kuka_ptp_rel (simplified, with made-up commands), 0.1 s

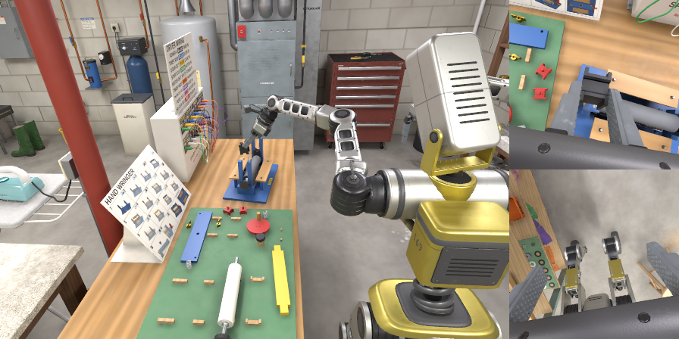R joints 123 27 -94 96 -60 97 -110, 395 -80 361, 0 0 -100, 0 -100 0, 110. L joints 103 -8 99 61 52 61 41, 539 541 278, 3 59 -81, 100 -5 0, 28. Torso joints 421. Base. Camera -619 390 833, 86 9 -50, 8 -100 -4

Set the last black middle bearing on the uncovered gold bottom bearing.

R: PTP_REL {A1 0.02, A2 0.05, A3 0.01, A4 0.08, A5 0.01, A6 -0.01, A7 0.03}
L: PTP_REL {A1 -0.58, A2 0.03, A3 0.61, A4 0.43, A5 0.71, A6 -1.32, A7 -0.78}
L: GRIP(17.3)
